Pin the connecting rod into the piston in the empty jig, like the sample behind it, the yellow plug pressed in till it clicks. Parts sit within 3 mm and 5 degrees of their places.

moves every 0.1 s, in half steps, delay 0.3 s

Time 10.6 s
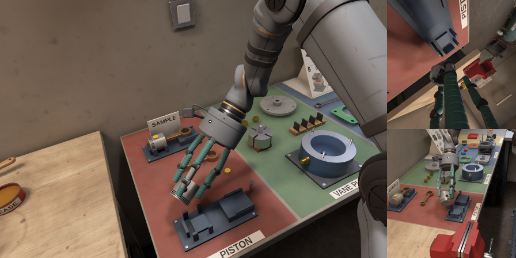C538 R482616342438565457554496416064e536516344

R521524475460534507500
R513530484475522503500
R508526491485510501500
R503514494
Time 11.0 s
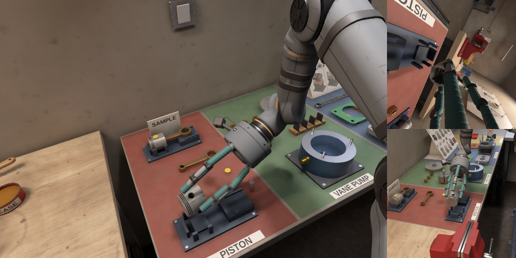C538 R487617335418540460523459412064e550530351

R502504498500500500500
hold
hold
R498504500
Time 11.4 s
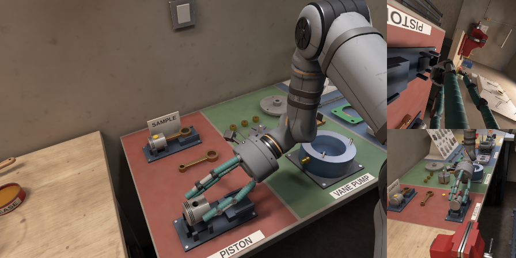C538 R488621334415537462519453414064e552535353

R498512500
R498520498
R498524498
R498522498
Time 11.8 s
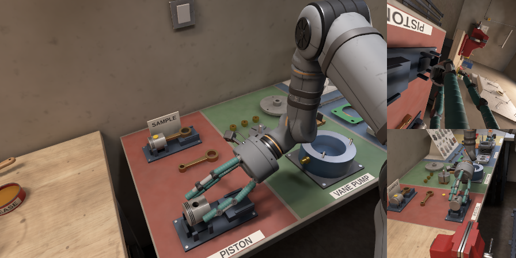C538 R488622334415537462519454413064e552536353

R498520498
R498516498
R498512500
R500508500
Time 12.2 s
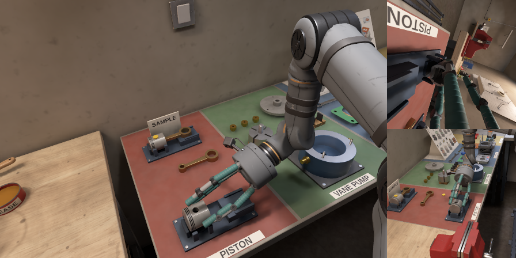C538 R488627334415537462519454413064e552540355

R502504500
R502502500
hold
hold
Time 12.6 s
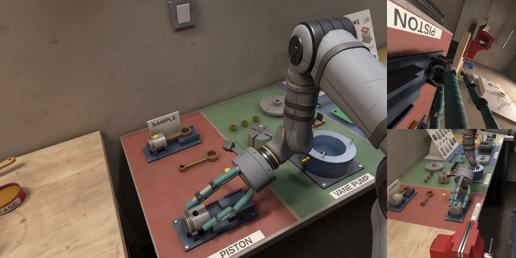C538 R487630334415537462519454413064e551543355

R500500500500500500500
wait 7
R500500500500500500510
R500500500500500500508
hold
hold
hold
hold
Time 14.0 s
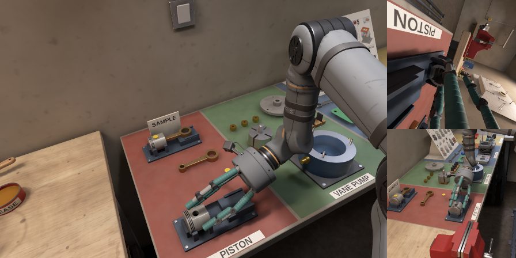C538 R487630334415537462518453414064e551543355

R502498500
R502486502502500500500
R503470505504498501490
R504450513508488501488
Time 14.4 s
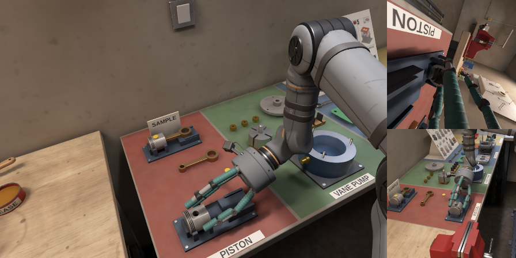C538 R487629333415537462519453414071e551543355

R503442525513478505500
R506454542523462508500
R510474553533448510500
R510494555537442511500
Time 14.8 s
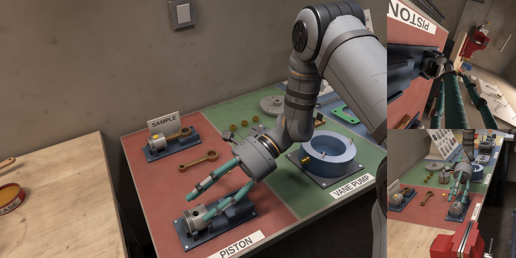C538 R488621336417538459524458413060e551537354

R511508551538438513500
R511514547540436514500
R509518547540438514500
R510518545540438514500
